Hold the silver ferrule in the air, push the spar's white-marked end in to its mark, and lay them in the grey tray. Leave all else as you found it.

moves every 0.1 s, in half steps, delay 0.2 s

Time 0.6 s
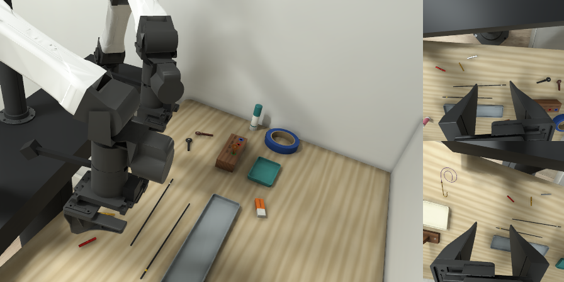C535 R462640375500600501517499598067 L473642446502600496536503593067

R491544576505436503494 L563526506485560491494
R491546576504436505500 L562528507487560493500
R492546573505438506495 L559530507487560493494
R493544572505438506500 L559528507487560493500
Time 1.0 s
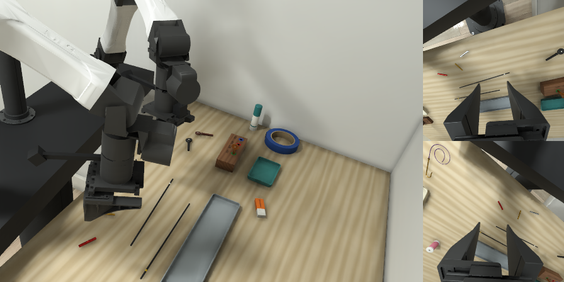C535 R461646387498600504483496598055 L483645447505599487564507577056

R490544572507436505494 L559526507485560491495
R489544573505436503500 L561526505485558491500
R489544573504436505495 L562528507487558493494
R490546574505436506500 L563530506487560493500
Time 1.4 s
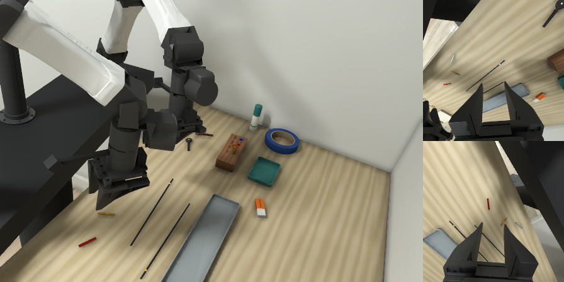C535 R460654401493600505445492583044 L494650448504597476589508546045

R490548574505436506494 L563530506487560493495
R493546575504438505500 L561526503485560491500
R496544575505436503496 L561524503483560491496
R498542571505440503500 L558522502485556491500
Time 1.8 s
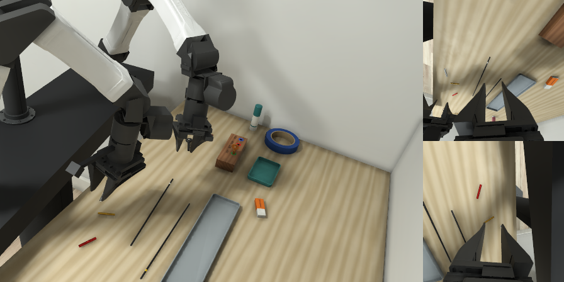C535 R458664416487599504414487550033 L507656449497594467600504503034

R497538561505448503500 L552520505487550493500
R497530548504458502500 L541516503491538495500
R497522535502470503500 L528512503492528496500
R499514524501480502500 L517508502496518498500
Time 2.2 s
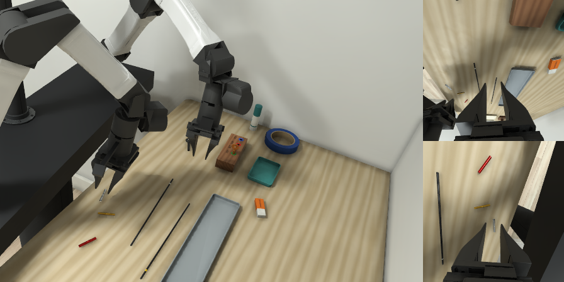C535 R457671428485599502403484518029 L517659450490591461595498470030

L508506501497508500497
L503504500498502501497
hold
hold
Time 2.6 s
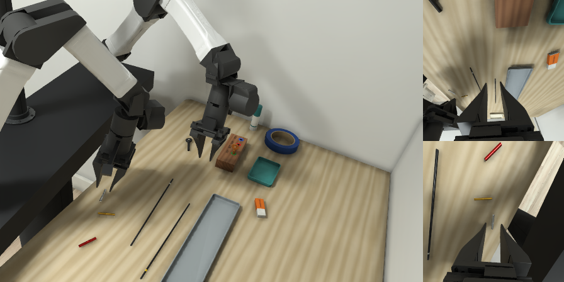C535 R457672430484599501402484510029 L519659450488591459593496464027

hold
R498510517504498499494
R496518527509500498493
R493524523507500499500
R493526511
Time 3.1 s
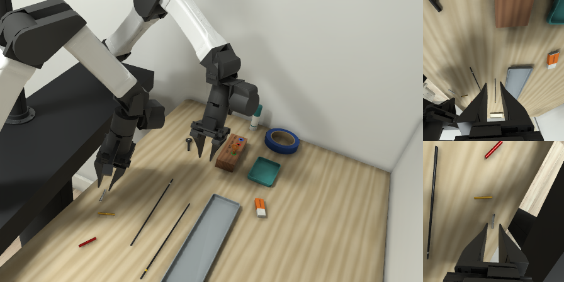C535 R457673433485599504402484509022 L519660450488591459593496464027

R495528504501500502500
R496528501
R497528502500500500497
R498526501
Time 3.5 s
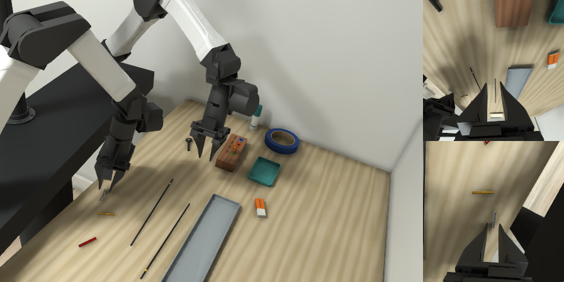C535 R457677434485599506402484509022 L519660450488591459593496464027

R498524501
R497518500
R496516498500500503492
R494516499
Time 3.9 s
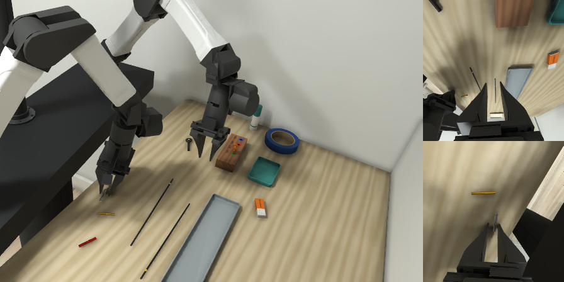C535 R457680435486599506402485509019 L519660450488591459593496464027

R493516501500498503488
hold
hold
hold
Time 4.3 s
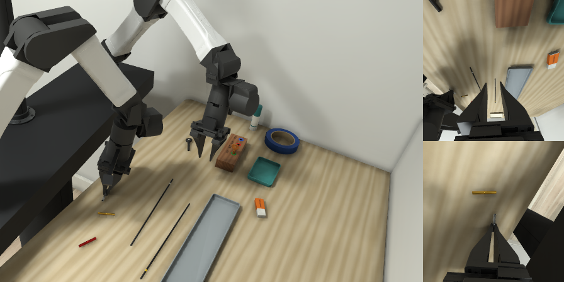C535 R457681435486599506401485509005 L519660450488591459593496464027

hold
R493516498
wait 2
R492502499 L493508498
R493488498 L482512494
R497464500500500500500 L471518492501500502500
R501438507501498492500 L458520485
R516422513506494475500 L454518481
R524422517506490459500 L453516479
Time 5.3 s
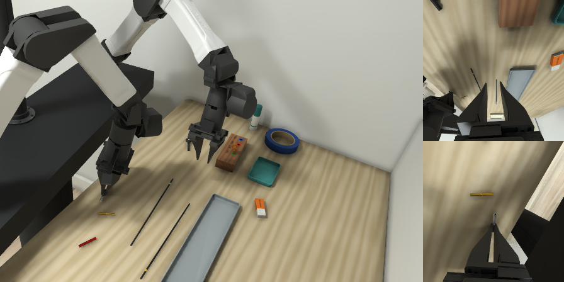C535 R456679434484599504402484509005 L516662449487591460593497464027

R527428514505488448500 L455516479
R526432513505486442500 L454518481
R527432512505484439500 L454520481500498497500
R528430513504484438500 L452520482
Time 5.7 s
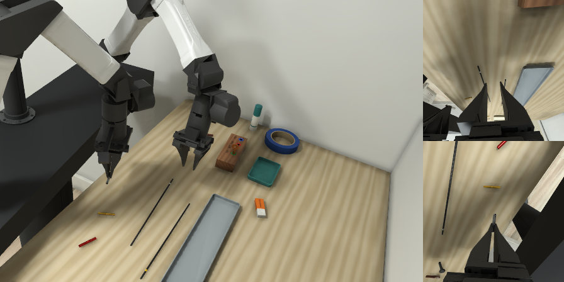C535 R461663437512599508401512502005 L506667445487591460593497463027

R530428515506484437500 L458516482
R531428516506482437500 L463514486
R531426516506482437500 L474508490
R529428518507484438500 L484504492
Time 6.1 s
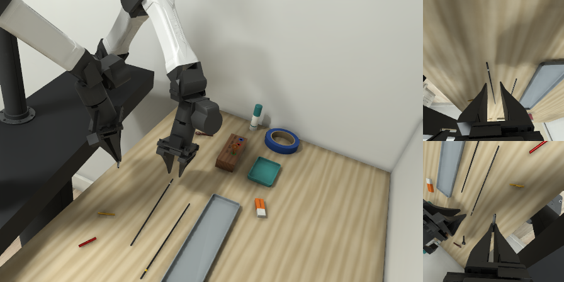C535 R466650439549586514414550493005 L498671442488591460593497464027

R527432517505484442500 L492500493
R521442514504486451500
R517456512503490462500
R510468510504492473500
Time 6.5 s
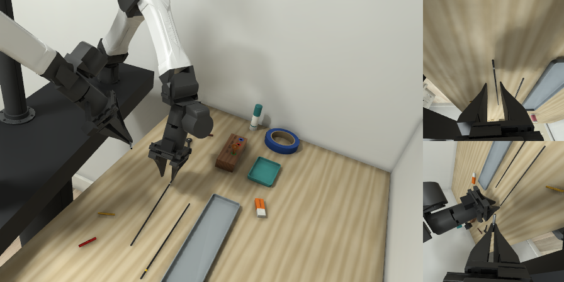C535 R471637442576561523440579488005 L495672441488591460593497464027

R505482506503496485500
R500490503
hold
hold
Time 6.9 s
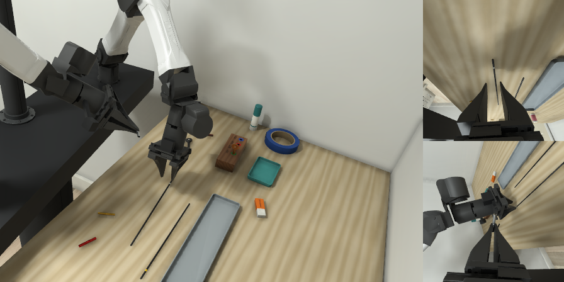C535 R473632444583549527453587487005 L495672440488591460593497464027

R500498500 L500512497500500500496
L502528493502498499495
L501536494
L503534498
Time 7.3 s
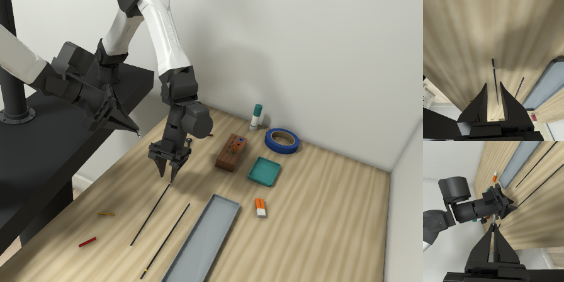C535 R473632444583548527453588488005 L495673440488591460593496464023

L502530499
L500530500
L498528501501500502497
L497522502503500500497
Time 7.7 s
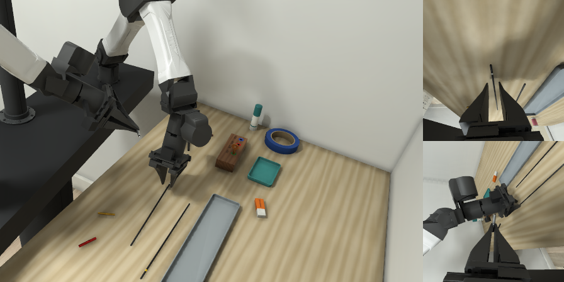C535 R473632444583548527453588488005 L496679439489591460593496464022

L497516502
L499516506503500500481
hold
hold
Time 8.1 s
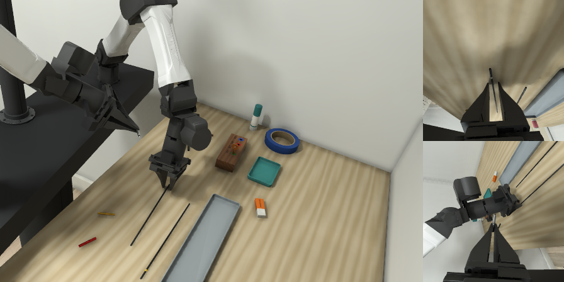C535 R473632444583548527453588488005 L496680439489591460593496464019

hold
L495516507
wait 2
L496504508
L495488507
L492466506
R501500502 L499444506502498503500
R509504508 L511428494499488506500
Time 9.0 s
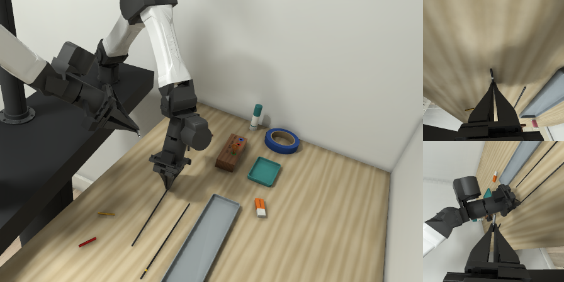C535 R473632444583548527453588488005 L496679439488591461593496464003

R517514518 L522424483496478511500
R535526531 L535428477495464519500
R550532540 L544434475497454525500
R559536545 L548438474498450530500
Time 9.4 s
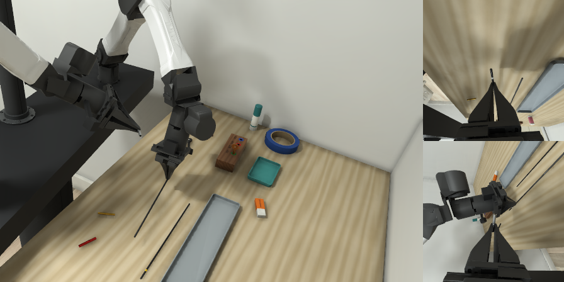C535 R475634445583548527453588487005 L497668439486591460596502473003

R559538545 L545448477501450533500
R559540545 L540456483501452533500
R556540545 L533462487501456530500
R556540545 L521472501500468523500
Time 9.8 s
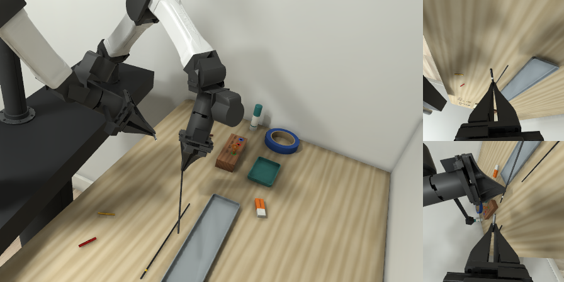C535 R486641454584548527454588488005 L507656434484587454598520504003

R555542546 L510484513500480513500
R552540543 L501494520501490507500
R544536536 L495498522
R536528525 L494494518
